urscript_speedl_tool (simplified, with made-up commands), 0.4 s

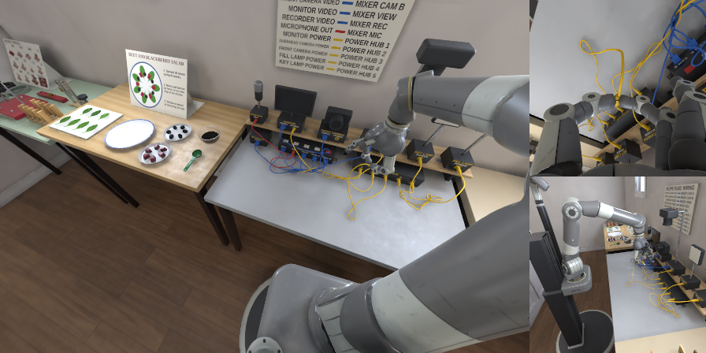R 387 506 450, 7 100 5, -26 -3 97, 4, tips 0 -15 158, 30 94 176, 0 12 161, -30 94 176. Base. Head 16 52. Camera 700, 0 79 62, 100 0 0

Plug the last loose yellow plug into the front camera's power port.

speedl(in_tool([0.018, 0.266, 0.004, -0.52, -0.46, -1.38]), a=5)
rq_move(255)
set_thumb([0.000, 0.000, 0.000])
set_index([0.000, 0.000, 0.000])
set_middle([0.000, 0.000, 0.000])
set_ring([0.000, 0.000, 0.000])
set_base([0.000, 0.000, 0.000])
set_head([0.00, 0.00])
